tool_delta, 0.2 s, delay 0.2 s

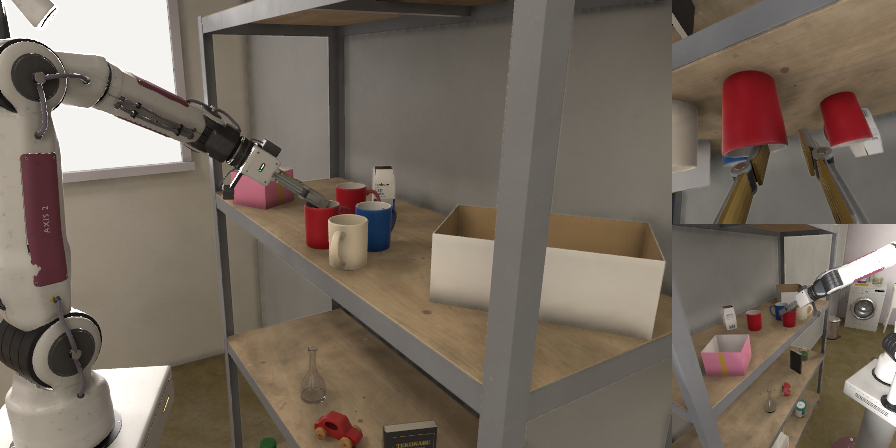R -44 269 1076, 78 57 25, -30 0 95, 40. Camera 1460, 0 29 96, 100 1 0

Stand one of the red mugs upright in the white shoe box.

R502500505500500501460
